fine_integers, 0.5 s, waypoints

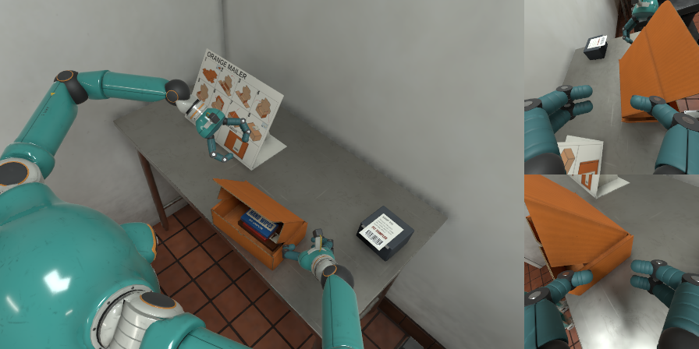R 475 -286 99, 45 65 -61, 79 -62 -7, 47, tips 0 -33 129, 12 32 130, -12 32 131. L 526 -11 257, 21 -78 -59, -91 5 -40, 47, tips 0 33 129, 12 -32 131, -12 -32 131. Base. Camera -9 -522 972, 52 42 -74, 64 -77 2
47514,-28634,9854,-22487,-10473,-10548,4731,0,-3267,12901,1152,3165,13021,-1151,3183,13060,52635,-1125,25669,15462,-19995,11879,4745,0,3271,12935,1152,-3159,13061,-1151,-3209,13061,0,0,0

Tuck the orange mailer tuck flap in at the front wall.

47528,-28621,9921,-22450,-10537,-10546,4805,0,-3272,12903,1151,3192,13029,-1151,3274,13077,52498,-11756,29039,15463,-19957,11834,4739,0,3275,12926,1151,-3188,13070,-1152,-3221,13137,7,-35,3
